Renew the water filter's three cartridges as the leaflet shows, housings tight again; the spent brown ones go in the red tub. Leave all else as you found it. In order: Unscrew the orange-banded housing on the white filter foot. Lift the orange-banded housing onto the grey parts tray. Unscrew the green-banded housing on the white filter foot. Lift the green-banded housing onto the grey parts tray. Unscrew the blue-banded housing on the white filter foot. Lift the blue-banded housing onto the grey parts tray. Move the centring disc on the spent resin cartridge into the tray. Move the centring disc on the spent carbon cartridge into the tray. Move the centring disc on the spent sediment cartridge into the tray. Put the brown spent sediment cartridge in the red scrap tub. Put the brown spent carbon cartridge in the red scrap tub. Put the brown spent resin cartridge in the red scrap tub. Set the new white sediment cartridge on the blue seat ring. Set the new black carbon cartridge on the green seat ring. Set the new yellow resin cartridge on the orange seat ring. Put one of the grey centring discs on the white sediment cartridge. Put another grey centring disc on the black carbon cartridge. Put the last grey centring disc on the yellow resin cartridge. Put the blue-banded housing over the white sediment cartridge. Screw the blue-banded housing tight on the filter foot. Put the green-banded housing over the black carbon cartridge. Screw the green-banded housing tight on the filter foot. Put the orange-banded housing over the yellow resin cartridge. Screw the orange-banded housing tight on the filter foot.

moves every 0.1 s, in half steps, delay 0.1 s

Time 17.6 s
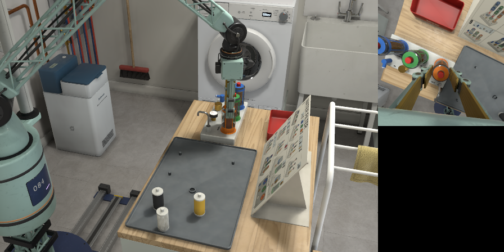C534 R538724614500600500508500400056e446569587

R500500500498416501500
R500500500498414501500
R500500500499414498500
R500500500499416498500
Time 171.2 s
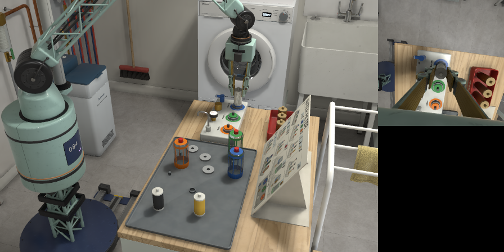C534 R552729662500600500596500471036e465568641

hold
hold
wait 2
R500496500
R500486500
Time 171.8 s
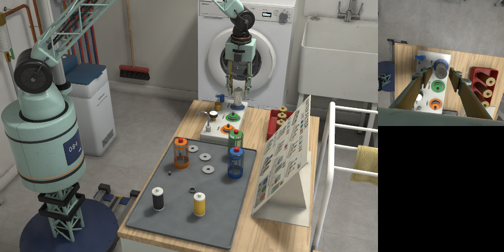C534 R552729662500600500596500471058e465568641

R500470500
R500446500
R497426497
R489426481
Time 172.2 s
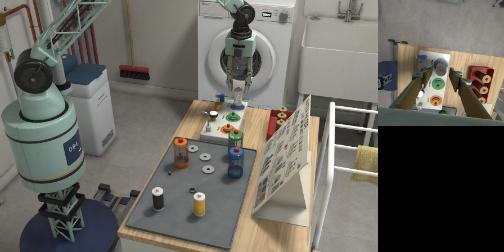C534 R552721662501600500596499471058e462565640

R477446462
R465472434
R453490413501500502500
R446500400
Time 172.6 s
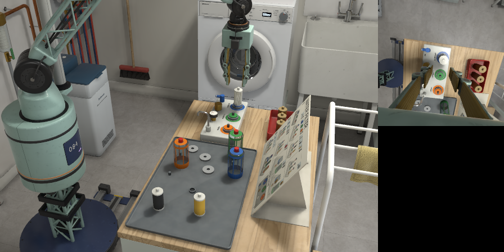C534 R547711653501600500596499471058e454556635

R444504399
R442502402
R444502401
R444502401
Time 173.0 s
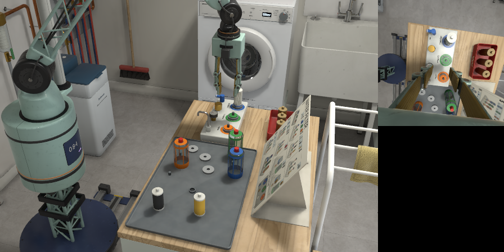C534 R536712632501600501596499471058e448549624

R445504399
R444504399
R444504401
R444502401
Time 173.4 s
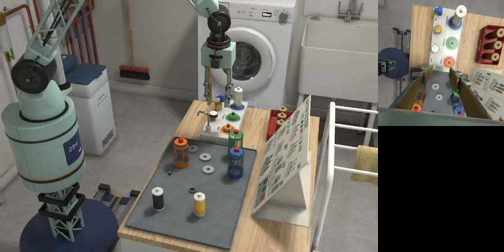C534 R524712611501600501596499471058e441544613

R444504401
R444504401
R446504400
R446504400
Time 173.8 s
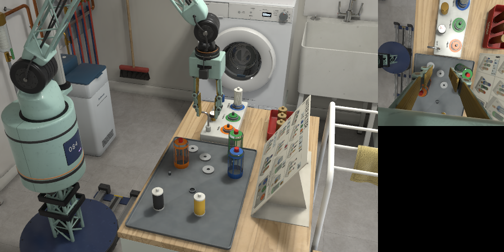C534 R513713591501600502596499471058e435540602

R444502401
R444504399
R444504399
R445506399
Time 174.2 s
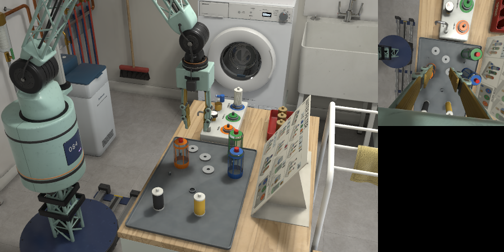C534 R502714570501600502596499471058e430538591

R446506400
R446512400
R444516401
R444518401
